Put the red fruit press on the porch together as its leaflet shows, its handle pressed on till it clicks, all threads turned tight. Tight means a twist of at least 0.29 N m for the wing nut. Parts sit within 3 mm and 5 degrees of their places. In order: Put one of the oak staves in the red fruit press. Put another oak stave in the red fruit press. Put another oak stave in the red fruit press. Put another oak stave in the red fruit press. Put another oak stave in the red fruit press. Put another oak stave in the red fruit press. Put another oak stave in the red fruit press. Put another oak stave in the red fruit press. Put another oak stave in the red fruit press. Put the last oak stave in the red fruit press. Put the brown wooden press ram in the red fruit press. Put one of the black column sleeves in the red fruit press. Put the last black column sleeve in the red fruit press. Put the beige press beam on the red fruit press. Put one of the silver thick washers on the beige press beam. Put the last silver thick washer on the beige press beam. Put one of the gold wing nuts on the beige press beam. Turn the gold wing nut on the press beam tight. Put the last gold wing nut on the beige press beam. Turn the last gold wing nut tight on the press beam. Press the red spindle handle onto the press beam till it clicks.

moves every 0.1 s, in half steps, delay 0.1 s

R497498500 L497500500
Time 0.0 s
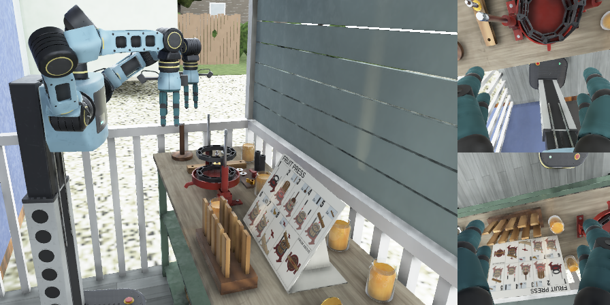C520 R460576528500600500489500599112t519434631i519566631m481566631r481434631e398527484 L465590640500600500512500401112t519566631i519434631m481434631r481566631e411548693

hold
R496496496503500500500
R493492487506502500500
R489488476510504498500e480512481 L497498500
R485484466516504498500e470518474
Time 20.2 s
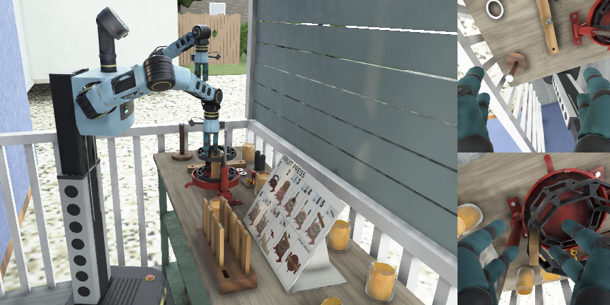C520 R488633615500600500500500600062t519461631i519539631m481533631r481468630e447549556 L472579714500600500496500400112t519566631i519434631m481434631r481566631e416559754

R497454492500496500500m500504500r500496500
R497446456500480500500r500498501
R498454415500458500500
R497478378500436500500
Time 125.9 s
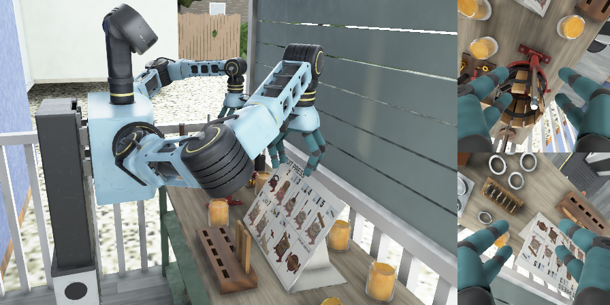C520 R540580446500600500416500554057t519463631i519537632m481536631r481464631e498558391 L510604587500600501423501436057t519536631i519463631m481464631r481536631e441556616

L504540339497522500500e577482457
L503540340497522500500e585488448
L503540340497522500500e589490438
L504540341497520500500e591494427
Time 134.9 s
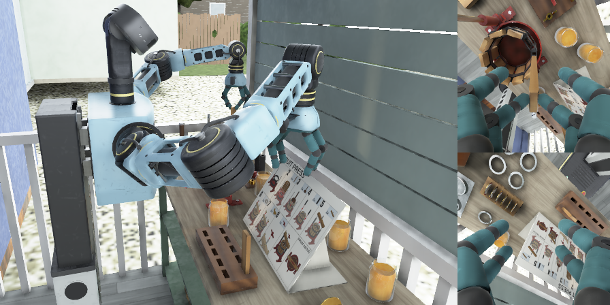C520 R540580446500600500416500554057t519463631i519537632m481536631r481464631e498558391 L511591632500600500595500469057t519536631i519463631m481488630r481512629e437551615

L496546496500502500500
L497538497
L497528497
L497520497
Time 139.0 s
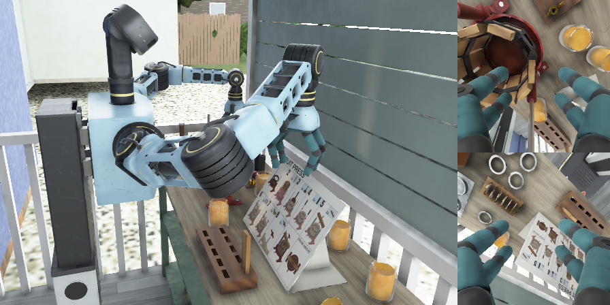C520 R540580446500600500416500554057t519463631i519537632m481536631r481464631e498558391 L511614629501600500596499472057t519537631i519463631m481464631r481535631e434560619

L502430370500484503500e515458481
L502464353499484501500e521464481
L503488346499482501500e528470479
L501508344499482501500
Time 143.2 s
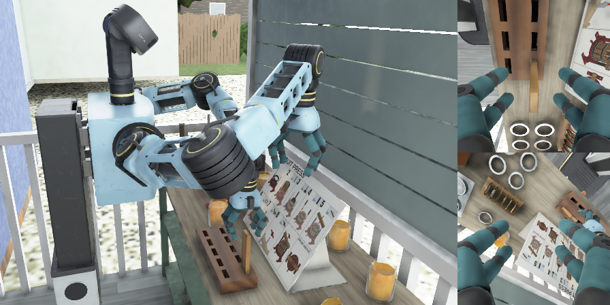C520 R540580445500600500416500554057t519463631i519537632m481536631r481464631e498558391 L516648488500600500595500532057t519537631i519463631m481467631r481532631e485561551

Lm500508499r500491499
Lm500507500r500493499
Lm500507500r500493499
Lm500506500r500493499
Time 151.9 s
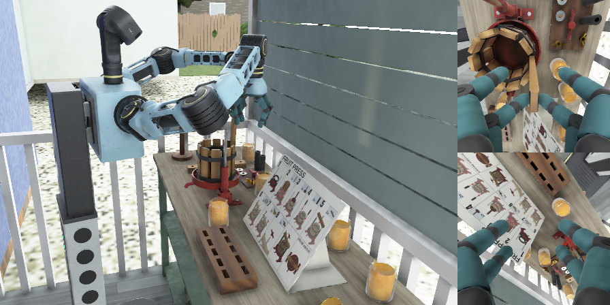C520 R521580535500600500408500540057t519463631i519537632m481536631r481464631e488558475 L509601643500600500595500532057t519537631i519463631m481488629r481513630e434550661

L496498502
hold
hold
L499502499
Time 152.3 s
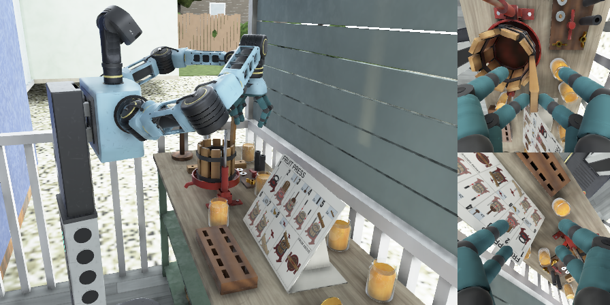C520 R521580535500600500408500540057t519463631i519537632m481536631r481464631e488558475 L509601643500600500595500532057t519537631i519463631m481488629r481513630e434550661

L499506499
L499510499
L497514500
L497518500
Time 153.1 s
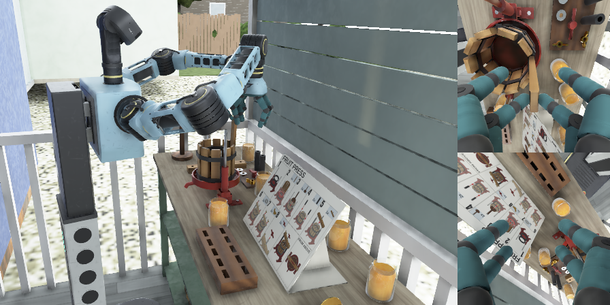C520 R521580535500600500408500540057t519463631i519537632m481536631r481464631e488558475 L509605643500600500595500532057t519537631i519463631m481488629r481513630e435552662

hold
L493524499
L493550499
L490576499
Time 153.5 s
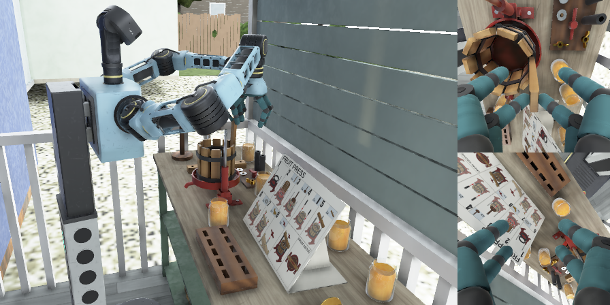C520 R521580535500600500408500540057t519463631i519537632m481536631r481464631e488558475 L509609643500600500595500532057t519537631i519463631m481488629r481513630e434553663

L490588499
L490582499
L492568500
L493556499
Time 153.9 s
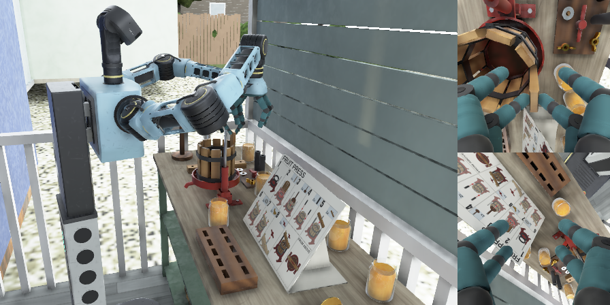C520 R521580535500600500408500540057t519463631i519537632m481536631r481464631e488558475 L508622643500600500595500532057t519537631i519463631m481488629r481513630e435558665

L494550500
L496546502
L497540500
L497526500
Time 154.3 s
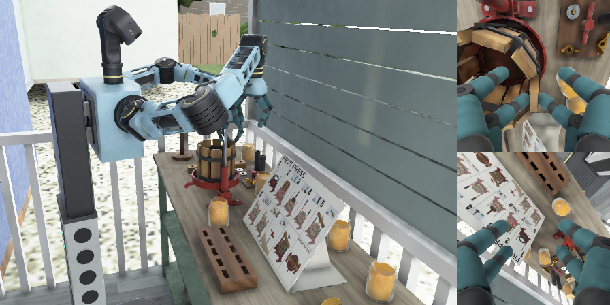C520 R521580535500600500408500540057t519463631i519537632m481536631r481464631e488558474 L508632643500600500595500532057t519537631i519463631m481488629r481513630e436562666

hold
hold
hold
Lm500503499r500497499
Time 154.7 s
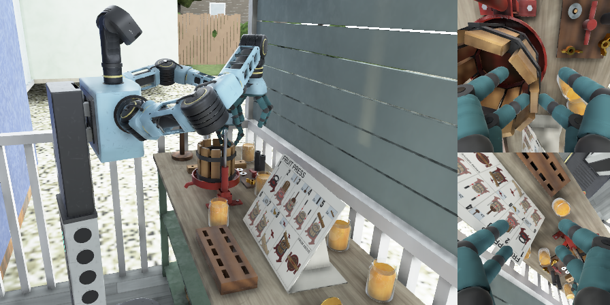C520 R521580535500600500408500540057t519463631i519537632m481536631r481464631e488558474 L508633643500600500595500532057t519537631i519463631m481488629r481513630e436563666

Lm500499500r500499500
Lt500502500i500498500m500498500r500502500
Lt500505500i500495500m500496500r500504500
Lt500505500i500494500m500487501r500514501
Lt500501500i500499500m500478501r500522501
Lt500496500i500504500
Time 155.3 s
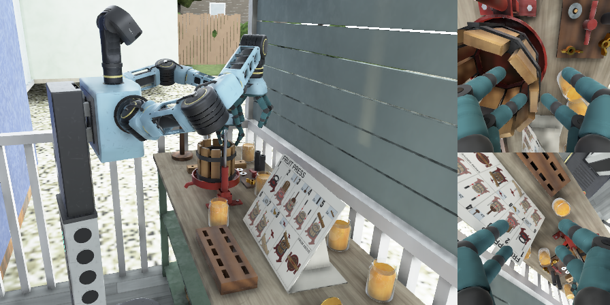C520 R521580535500600500408500540057t519463631i519537632m481536631r481464631e488558475 L508633642500600500595500532066t519541631i519459631m481477630r481524631e436563666

L496494502t500495500i500506500m500503501r500497501
L496474502t500488500i500512500m500506500r500492500
L493450504t500488500i500512500m500511500r500488500
L476428519500494500500t500488500i500512500e478460512
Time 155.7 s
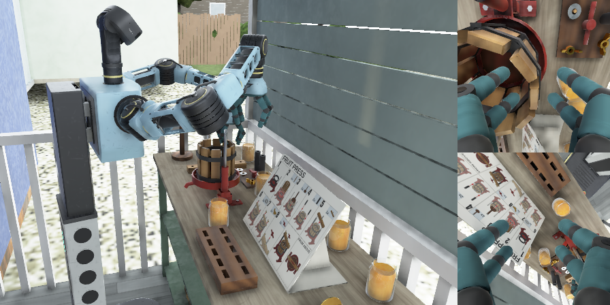C520 R521580535500600500408500540057t519463631i519537632m481536631r481464631e488558475 L508631643500600500595500532050t519532632i519466631m481475631r481525632e436563666

L453418538500486500500t500495500i500509500m500501500r500498500
L421438563500476500500t500494498i500509498m500510498r500490497
L398466585500470500500t500495500i500505500m500501500r500499500
L387494599499466501500t500493498i500509497m500509497r500490497
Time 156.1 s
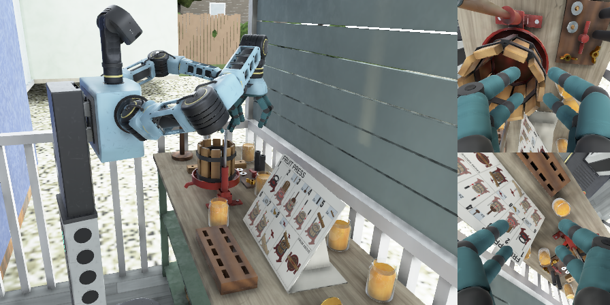C520 R521580535500600500408500540057t519463631i519537632m481536631r481464631e488558474 L497619652501600501590499543027t519522631i519479630m481482630r481517630e423554675

L386508606499462501500t500486496i500520493m500518493r500482493
L390514611500460503500t500500501i500500501m500497501r500503501
L394516623500458503500t500504502e388518548
L399518624499456501500e395520535
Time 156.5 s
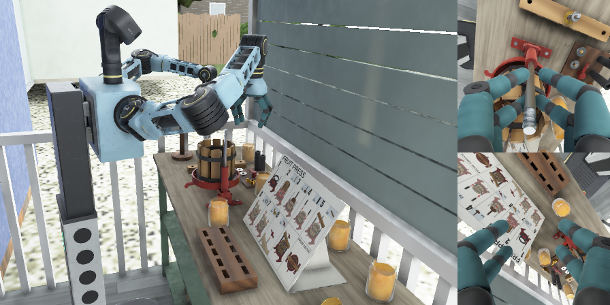C520 R521580535500600500408500540057t519463631i519537632m481536631r481464631e488558474 L478620670501600500578499563016t519517631i519484630m481483630r481514630e403556686

L405518630499454501500r500507501
L410518630500454503500t500501500i500498500
L416516630500454503500r500501500
L424516632501456501500
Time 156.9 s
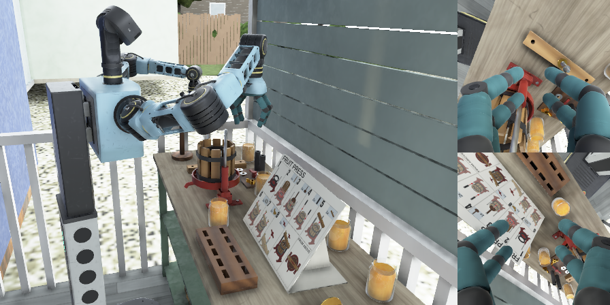C520 R521580536500600500408500540057t519463631i519537632m481536631r481464631e488558475 L464623690501600499561500579024t519520631i519480631m481480631r481520631e389560689

L429516636501456501500
L435516642501458501500
L439516643503462503500
L446516639503468503500
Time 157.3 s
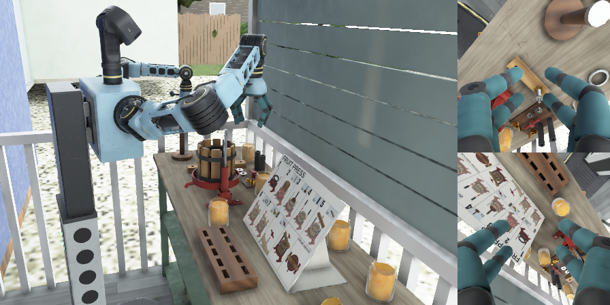C520 R521580536500600500408500540057t519463631i519537632m481536631r481464631e488558475 L451626717501600499536501593024t519520631i519480631m481480631r481520631e379566691

L454514630501472501500
L463510609503478500500
L473506581503486500500
L483504547504492501500
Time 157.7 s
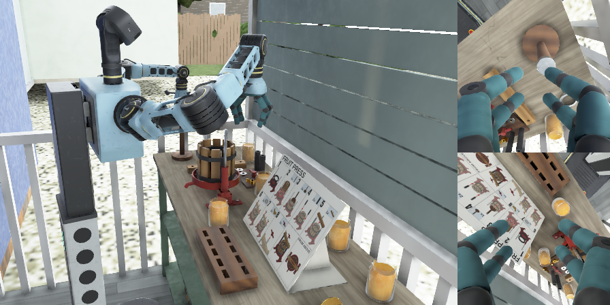C520 R521580536500600500408500540057t519463631i519537632m481536631r481464631e488558475 L444628737500600498523501597024t519520631i519480631m481480631r481520631e383567691

hold
hold
hold
hold
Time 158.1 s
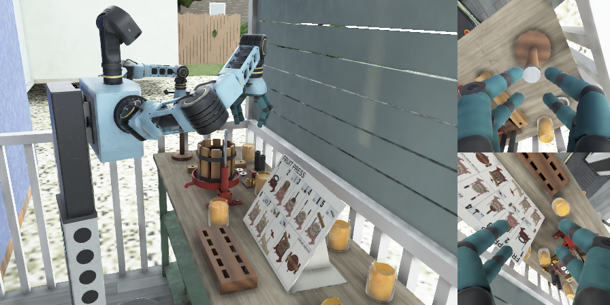C520 R521580536500600500408500540057t519463631i519537632m481536631r481464631e488558475 L443628739500600500521500598024t519520631i519480631m481480631r481520631e384567691

hold
hold
L500500497
hold
hold
L498498496
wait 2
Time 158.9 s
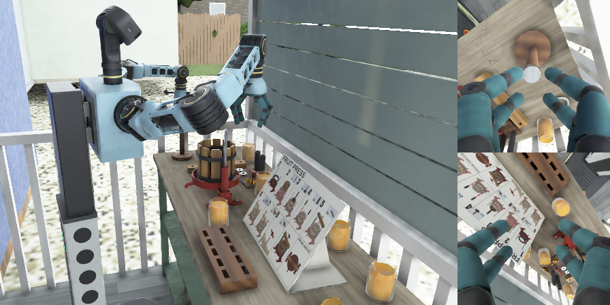C520 R521580536500600500408500540057t519463631i519537632m481536631r481464631e488558475 L444628739500600500521500598024t519520631i519480631m481480631r481520631e384567691

L498518496
L498538493499500499500
L498554493
L498554496
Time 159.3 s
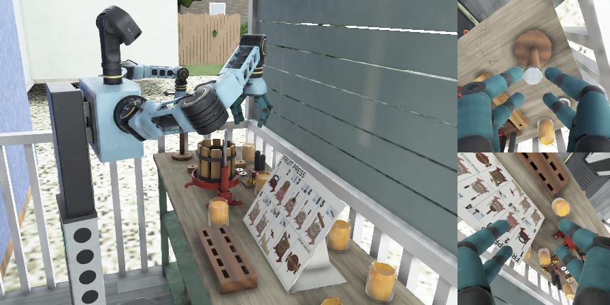C520 R521580536500600500408500540057t519463631i519537632m481536631r481464631e488558475 L444631739500600500521500598024t519520631i519480631m481480631r481520631e384568691

L500550497501500499500
L498542496
L497526497
hold
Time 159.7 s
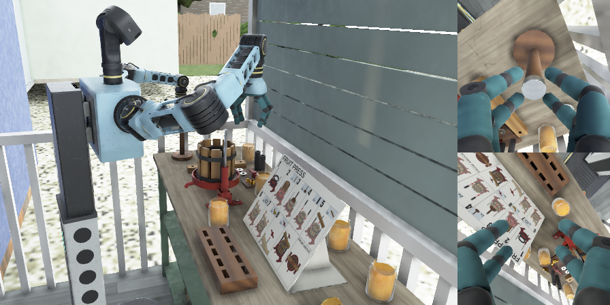C520 R521580536500600500408500540057t519463631i519537632m481536631r481464631e488558475 L444641738500600500521500598024t519520631i519480631m481480631r481520631e384571692

L499502499
hold
hold
Lt500495500i500505500m500505500r500496500
hold
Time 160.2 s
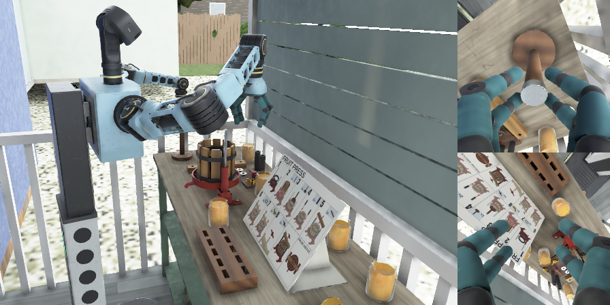C520 R521580536500600500408500540057t519463631i519537632m481536631r481464631e488558475 L444642738500600500521500598024t519520631i519480631m481480631r481520631e384572692

Lt500495500m500505500r500496500
Lt500495500i500505500m500505500r500496500
Lt500495500i500505500m500505500r500496500
Lt500495500i500505500m500505500r500496500
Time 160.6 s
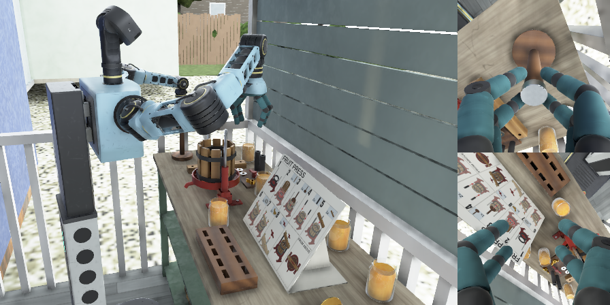C520 R521580536500600500408500540057t519463631i519537632m481536631r481464631e488558475 L444642738500600500521500598013t519514631i519485631m481485631r481516631e384572692

Lt500494500i500505500m500505500r500496500
Lt500495500i500505500m500505500r500496500
Lt500494500i500505500m500505500r500496500
Li500505500m500505500r500496500
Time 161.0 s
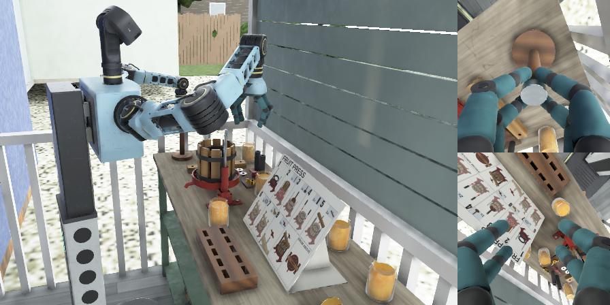C520 R521580536500600500408500540057t519463631i519537632m481536631r481464631e488558475 L444642738500600500521500598000t519508632i519491631m481491631r481511631e384572692

Lr500495500
Li500502499m500502499r500499500
Lt500490495i500514493m500514493r500487494
Lt500484491i500523487m500524487r500478488
Lt500478486i500532479m500532479r500470480
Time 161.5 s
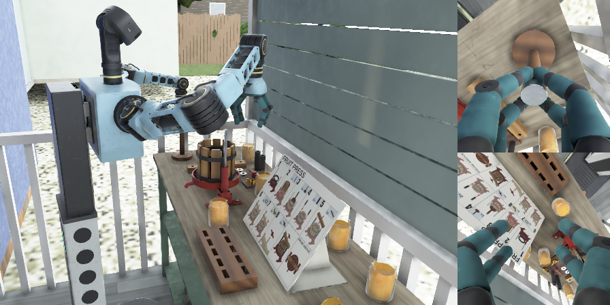C520 R521580536500600500408500540057t519463631i519537632m481536631r481464631e488558475 L444642738500600500521500598000t519506632i519493631m481493632r481508631e384572692

Lm500530480r500472481
L497498497
Lt499480488i500530480
hold
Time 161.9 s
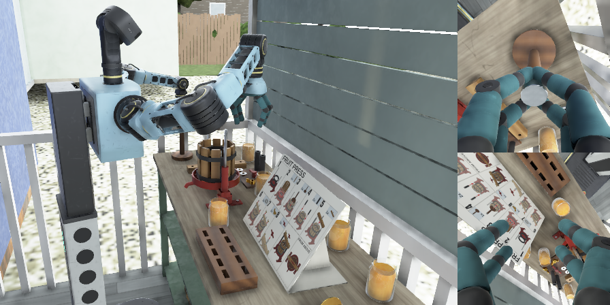C520 R521580536500600500408500540057t519463631i519537632m481536631r481464631e488558475 L444642738500600500521500598000t519504631i519494631m481496631r481506630e384572692

hold
hold
L500500497
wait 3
L499478499
L499454499
L497428497
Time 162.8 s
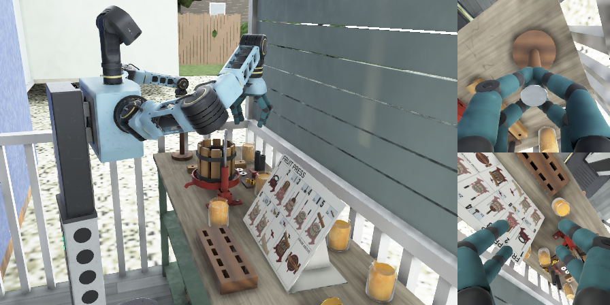C520 R521580536500600500408500540057t519463631i519537632m481536631r481464631e488558475 L444641738500600500521500598000t519504631i519494631m481496631r481506630e384571692

L498408496
L498388496
L501372493500502500500e510458495
L511368474500512500500
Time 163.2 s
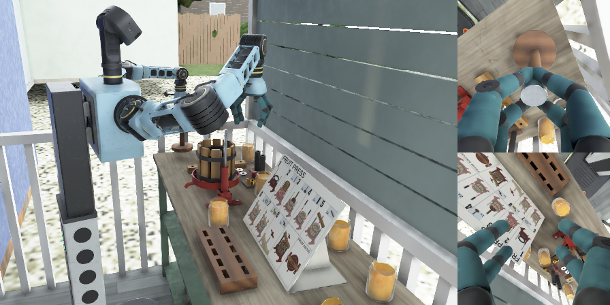C520 R521580536500600500408500540057t519463631i519537632m481536631r481464631e488558475 L444625738501600500521500598000t519504631i519494631m481496631r481506630e382566691

L523374450500524500500
L533388421500538503500
L543398403500548503500
L548406391499554501500
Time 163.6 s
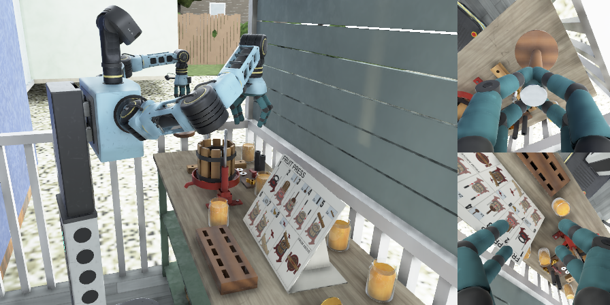C520 R521580536500600500408500540057t519463631i519537632m481536631r481464631e488558475 L448604730501600500536499593000t519504631i519494631m481496631r481506630e383560690

L549410390499556501500
L548416394499550501500
L544422401499544501500e535458483
L536436418499532499500e531462485
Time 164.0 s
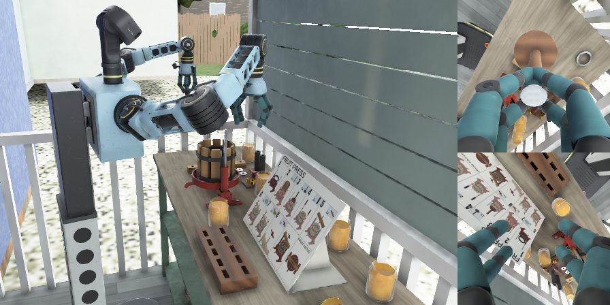C520 R521580536500600500408500540057t519463631i519537632m481536631r481464631e488558475 L457589712500600501563499578000t519504631i519494631m481496631r481506630e387554688

L525452438499522499500
L513472463
hold
hold
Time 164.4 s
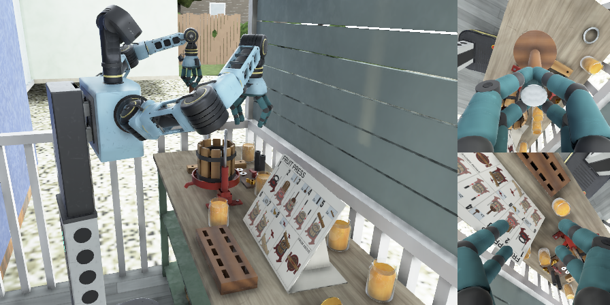C520 R521580535500600500408500540057t519463631i519537632m481536631r481464631e488558475 L461582702500600500572499569000t519504631i519494631m481496631r481506630e389550686

hold
hold
hold
B499503495
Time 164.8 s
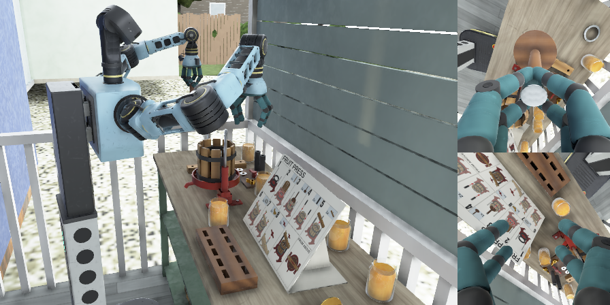C520 R521580536500600500408500540057t519463631i519537632m481536631r481464631e488558474 L461582702500600500572500569000t519504631i519494631m481496631r481506630e390550686

B497508487
B494514477
B492520468
B491526460
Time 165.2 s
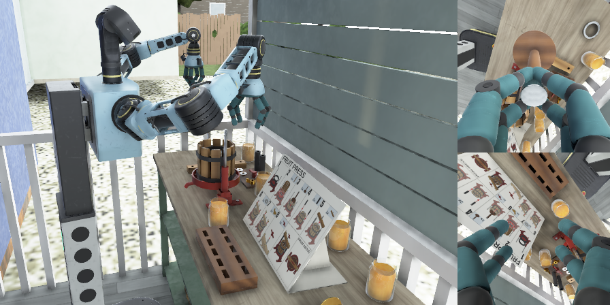C520 R518580533500600500410500543057t519463631i519537632m481536631r481464631e482558473 L464582701500600500575500566000t519504631i519494631m481496631r481506630e391550688

B489532451
B487536444
B486540437
B486544431
